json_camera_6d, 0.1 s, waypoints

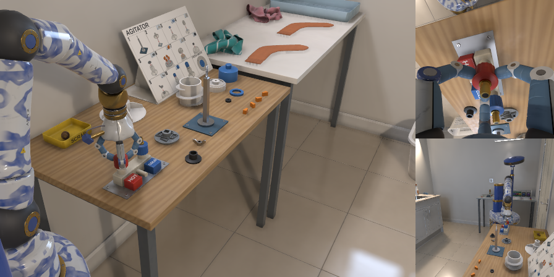R -241 65 1172, -1 84 54, -26 -52 81, 33, tips 0 -24 132, 21 13 132, -21 12 132. Base. Camera 751, 2 -85 -53
{"arm": {"position": [-0.241, 0.065, 1.172], "rotation": [-0.965, 0.131, -0.229, -0.263, -0.521, 0.812], "gripper": 0.033, "thumb": [0.000, -0.024, 0.132], "index": [0.021, 0.013, 0.132], "middle": [-0.021, 0.012, 0.132]}, "base": [0.000, 0.000, 0.000]}

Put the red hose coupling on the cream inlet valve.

{"arm": {"position": [-0.241, 0.065, 1.173], "rotation": [-0.807, -0.327, 0.492, 0.590, -0.428, 0.684], "gripper": 0.019, "thumb": [0.000, -0.013, 0.126], "index": [0.003, 0.005, 0.121], "middle": [-0.003, 0.002, 0.121]}, "base": [0.000, 0.000, 0.000]}
